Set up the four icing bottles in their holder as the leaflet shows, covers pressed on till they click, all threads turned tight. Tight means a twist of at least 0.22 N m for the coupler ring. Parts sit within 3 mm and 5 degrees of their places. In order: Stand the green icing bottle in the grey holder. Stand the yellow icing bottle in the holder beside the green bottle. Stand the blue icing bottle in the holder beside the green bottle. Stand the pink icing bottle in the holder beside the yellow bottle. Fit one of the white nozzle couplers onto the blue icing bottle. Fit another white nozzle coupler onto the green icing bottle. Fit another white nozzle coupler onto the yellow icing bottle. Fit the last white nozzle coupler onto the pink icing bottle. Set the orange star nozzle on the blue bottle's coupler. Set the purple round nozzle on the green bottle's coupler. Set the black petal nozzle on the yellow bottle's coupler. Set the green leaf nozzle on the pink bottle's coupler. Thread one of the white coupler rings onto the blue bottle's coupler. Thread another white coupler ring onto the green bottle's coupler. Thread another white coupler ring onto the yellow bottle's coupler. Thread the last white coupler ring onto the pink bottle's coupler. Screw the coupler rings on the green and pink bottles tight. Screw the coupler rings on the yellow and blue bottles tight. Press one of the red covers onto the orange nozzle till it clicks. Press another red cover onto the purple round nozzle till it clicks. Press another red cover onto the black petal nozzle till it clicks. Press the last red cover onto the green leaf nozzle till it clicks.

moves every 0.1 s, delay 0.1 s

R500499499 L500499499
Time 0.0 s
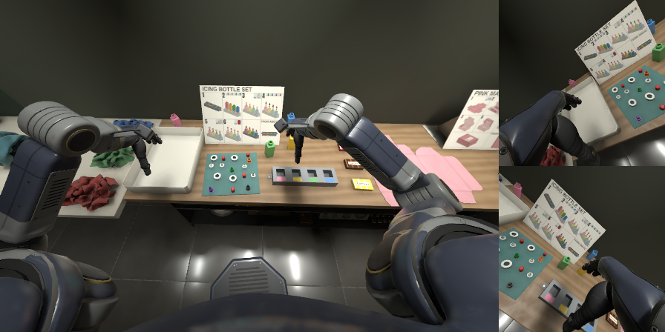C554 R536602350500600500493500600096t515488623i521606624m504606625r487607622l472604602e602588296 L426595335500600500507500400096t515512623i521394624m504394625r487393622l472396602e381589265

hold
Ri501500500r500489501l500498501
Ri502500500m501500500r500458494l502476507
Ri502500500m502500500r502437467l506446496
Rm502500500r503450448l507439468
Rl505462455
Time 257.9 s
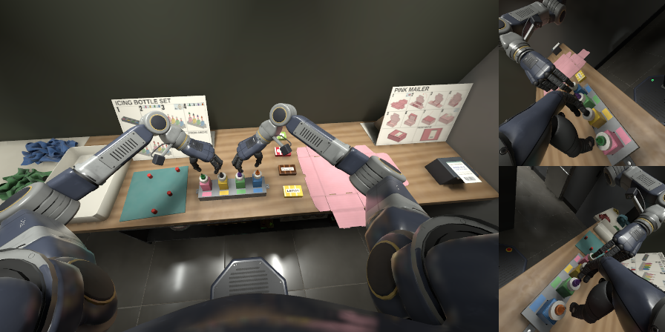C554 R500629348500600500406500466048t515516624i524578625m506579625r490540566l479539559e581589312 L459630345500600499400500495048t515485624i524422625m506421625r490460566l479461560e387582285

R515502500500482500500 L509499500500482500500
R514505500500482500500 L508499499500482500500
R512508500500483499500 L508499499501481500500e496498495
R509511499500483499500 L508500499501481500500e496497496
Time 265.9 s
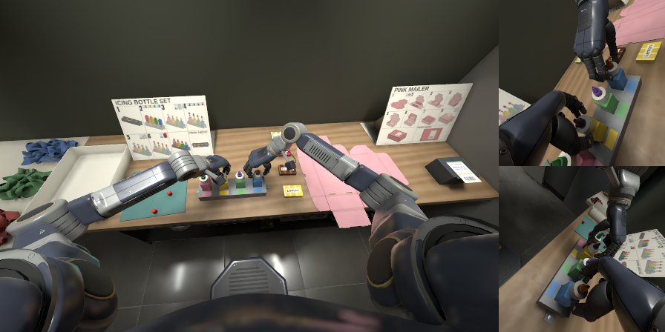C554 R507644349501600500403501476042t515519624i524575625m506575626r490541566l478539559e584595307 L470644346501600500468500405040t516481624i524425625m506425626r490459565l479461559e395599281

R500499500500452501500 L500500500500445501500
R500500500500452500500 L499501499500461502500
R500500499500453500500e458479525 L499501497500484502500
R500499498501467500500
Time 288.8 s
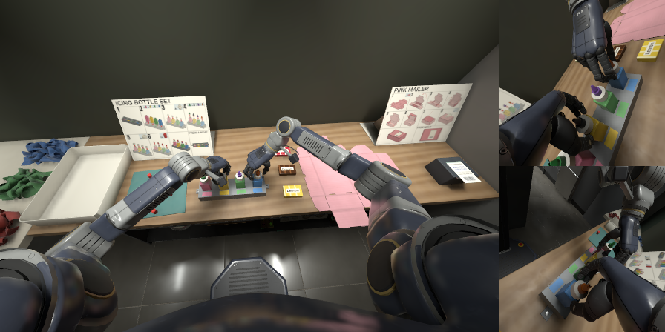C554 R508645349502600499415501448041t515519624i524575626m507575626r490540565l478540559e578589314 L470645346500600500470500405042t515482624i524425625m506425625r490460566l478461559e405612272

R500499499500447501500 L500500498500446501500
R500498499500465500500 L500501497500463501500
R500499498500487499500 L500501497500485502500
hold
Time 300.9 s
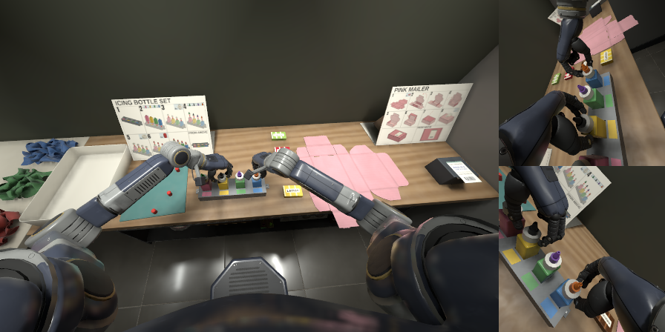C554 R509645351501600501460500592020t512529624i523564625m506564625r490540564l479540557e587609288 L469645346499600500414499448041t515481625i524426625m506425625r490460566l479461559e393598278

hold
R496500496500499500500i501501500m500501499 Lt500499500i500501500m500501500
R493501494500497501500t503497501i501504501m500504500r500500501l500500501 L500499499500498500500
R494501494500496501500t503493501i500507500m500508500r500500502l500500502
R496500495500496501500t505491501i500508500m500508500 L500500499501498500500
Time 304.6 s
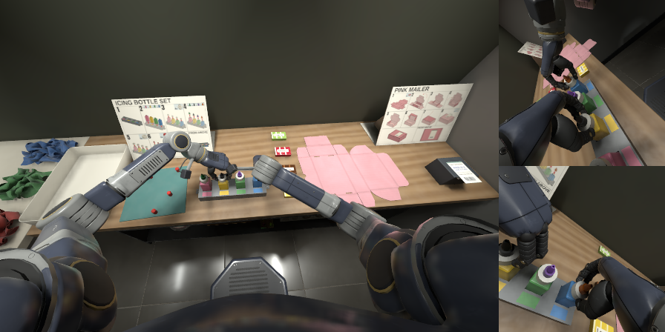C555 R507645349500600500506500600026t507527623i524566625m506569625r490541557l479541552e575615289 L470645346500600501400500494025t523472624i524431625m505435625r490459557l479459552e397594287

hold
Lt489468486r500499499l500499499
Rt514524492i498488496m499488495r500501500 Lt496476492i498515496m501510496
Rt505509498i499496499m500496499r500501500 Lt496491498i500505499m500503499l501500500
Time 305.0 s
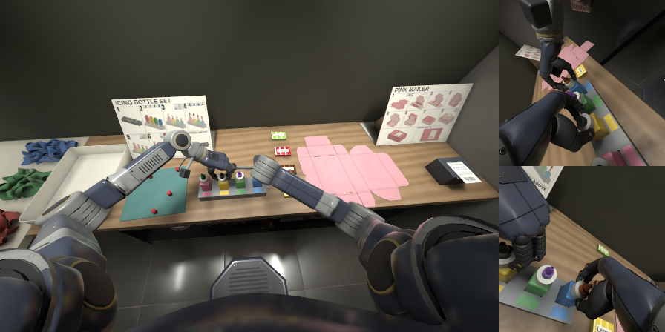C555 R507645349500600500506500600026t508527623i524567625m506569625r490542556l478541551e575615289 L470645346500600501400500495025t523473624i524431625m505435625r490458556l478458551e397594287

Rt500499500i500501500m500501500r500500501 Lt500501500i500499500m500499500r500501501l500501501
Rt500498500i500502500m500502500r500499500 Lt499502500i500498500m500498500
Rt500497500i500503500m500503500 Lt499503500i500497500m500496500
R500499498t500497500i500504500m500504500 Lt499503500i500496500m500496500
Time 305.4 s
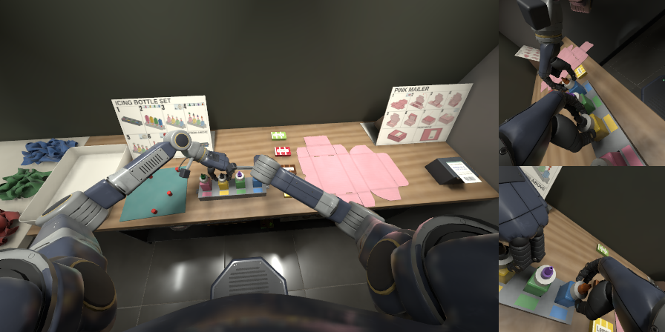C554 R508645349500600500507500600031t508524624i525569625m506571625r490542556l478541551e575615290 L470645346500600500400500496030t523476624i524429625m505432625r490459557l478459552e397594288

Rt503492500i499507500m500506500r500499504l501498502 Lt495508500i500495500m501492500r500500502l501501503
Rt505494500i499505500m500503500l500498505 Lt494506500i500498500r500499505
Rt506497500r500499507l500499504 Lt494503500r500500505
Rl500500503 Ll501502503
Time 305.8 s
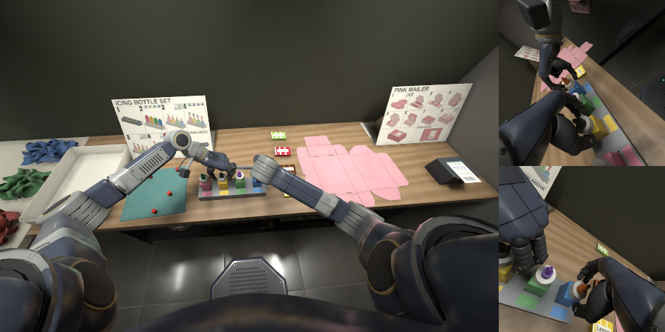C554 R507645349500600500507500600043t512518624i524575625m506575625r490540561l478539555e575615290 L470645346500600500400500496043t517482624i524425625m506425625r490459561l479460555e397594288

Rt502501500r500500504 Lt498500500r500500502l501502503
Rt501500501r500500502l500500502 Lr500500502
Rt501500501r500500502 Lt499500500r500500502l500500502
Rl500500502 Lr500500502
hold
R500498499t500497500i500503500m500503500 L501497499t500502500i500497500m500498500r500500501l500499501
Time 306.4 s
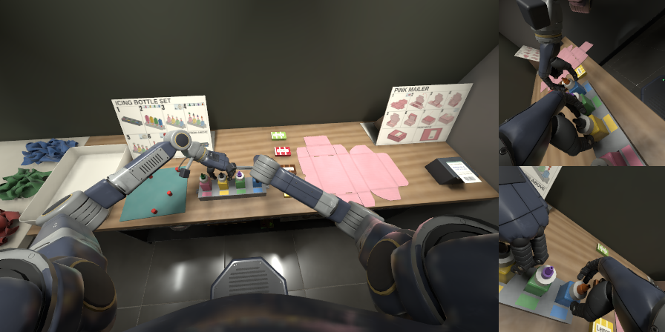C554 R507645349500600500507500600043t515518624i524575625m506575625r490540566l478540558e575615290 L470645346500600500400500496042t515482624i524425625m506424625r490459565l479462558e397594288

R500493499l501500501 L501488499
R501486499 L499477498
R501477499 L494465498500496500500
R498472499e498489518 L486459497500492501500
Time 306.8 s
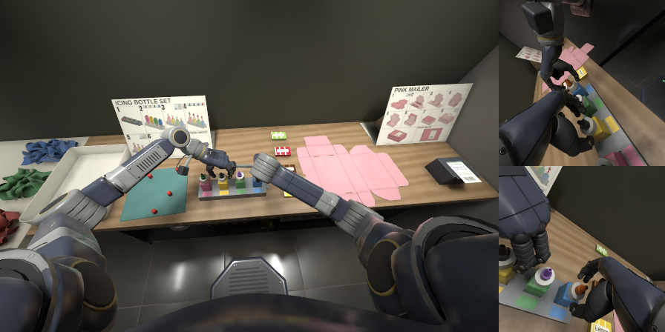C554 R508641349500600500507500600048t515515624i524578625m506578625r490540566l479539559e574614292 L470638346500600500400500495046t515484624i524422625m506422625r490459566l479461559e394591288

R489477498500494500500 L472466495499487500500
R480485497500488500500 L458477493499484500500e476492471
R473494496500486500500 L451486492500483500500e477495465
R470500496500485500500 L449491492500482500500e481499462
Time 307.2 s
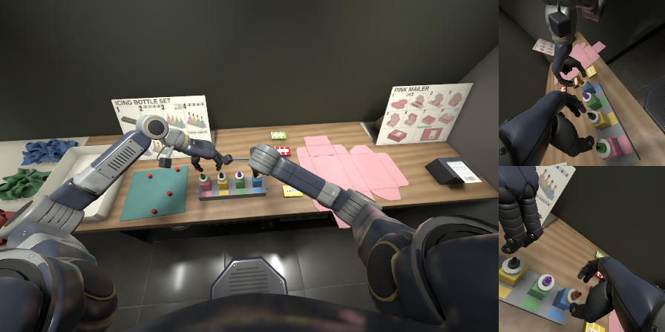C554 R501632349500600500495500600048t515515624i524578625m506578625r490540566l479540559e572609299 L455625344500600500403500475047t515484624i524422625m506422625r490459566l479461559e384587276

R471506496500484500500 L449495492500482500500e485501463
R475511497500483500500 L450497492500483500500e488500464
R484518497500483500500 L451499493499483500500
R495522498500484501500 L451501493499482501500
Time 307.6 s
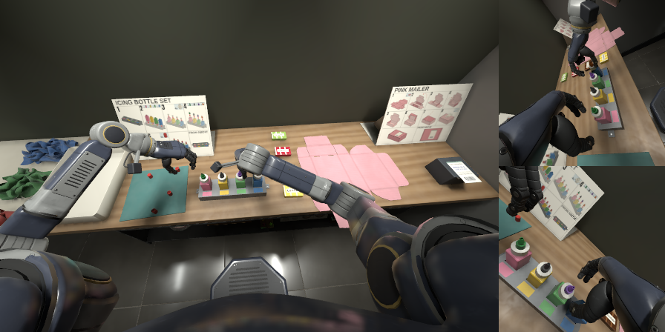C554 R489636348501600500470500595048t515515624i524578625m506578625r490540566l479540559e570608302 L432623341501600500414501449047t515484624i524422625m506422625r490459566l479461559e379588259

R501520499500487501500 L453504492500482501500
R502514499500490501500 L458505493500483501500e499502473
R501509499 L467505495500486500500e499500481
R501506499500498500500 L477504496500489500500
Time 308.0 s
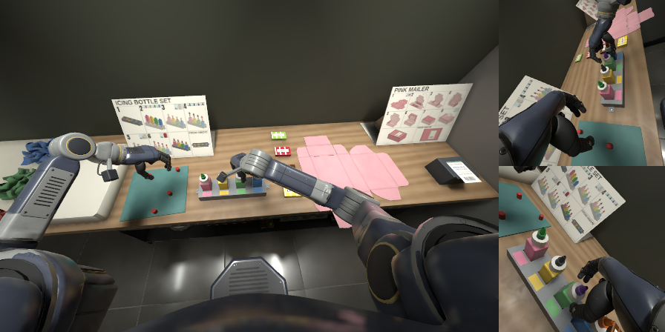C554 R489644348500600500454500589048t515515624i524578625m506578625r490540566l479540559e574610298 L412625339500600500430500428047t515484624i524422625m506422625r490459566l479461559e378589247

L489502498500494501500
L498500499500498501500
hold
hold
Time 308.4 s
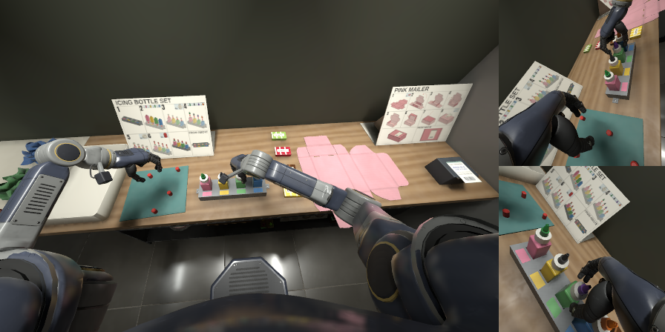C554 R489645348501600500453500588048t515515624i524578625m506578625r490540566l479540559e574610298 L408626338500600500436500423047t515484624i524422625m506422625r490459566l479461559e379589245

hold
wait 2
L502499499
hold
hold
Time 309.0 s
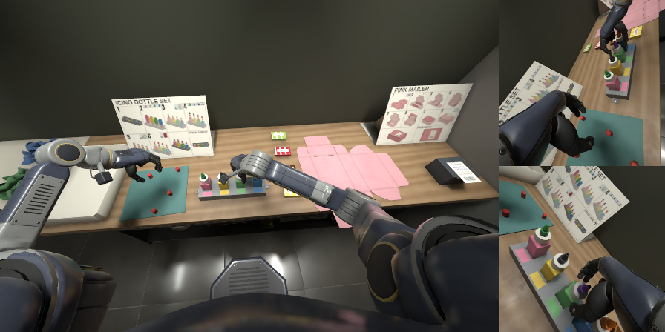C554 R489645347501600500453500588048t515515624i524578625m506578625r490540566l479540559e574610298 L408626338500600500436500423047t515484624i524422625m506422625r490459566l479461559e379589245

hold
R501499499501501501500t500509500i500492500m500492500
R501500499501502501500t500513500i500488500m500489500
R502500498500503500500t500513500i500488500m500489500
